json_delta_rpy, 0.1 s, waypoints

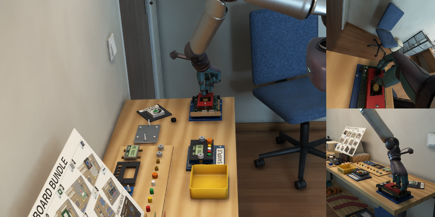R 505 -254 885, 1 -1 -100, -35 -94 0, 29, tips 15 25 124, 24 69 125, 6 69 125, -10 40 66, -21 39 60. Base. Camera 334 1633 1756, 16 -88 -44, -99 -14 -8

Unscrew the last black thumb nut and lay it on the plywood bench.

{"arm": {"position": {"x": 2.7, "y": 1.1, "z": 0.3}, "rotation": {"roll": 0.3, "pitch": 0.4, "yaw": -38.5}, "grip": 0.25, "thumb": {"thumb_x": 0.0, "thumb_y": 4.0, "thumb_z": -1.0}, "index": {"index_x": -1.0, "index_y": -2.0, "index_z": 0.0}, "middle": {"middle_x": 0.0, "middle_y": -1.0, "middle_z": 0.0}, "ring": {"ring_x": 0.0, "ring_y": 0.0, "ring_z": 0.1}, "little": {"little_x": 0.3, "little_y": 0.0, "little_z": 0.1}}, "base": {"forward": -0.2, "left": 0.0, "turn_left": 0.0}}
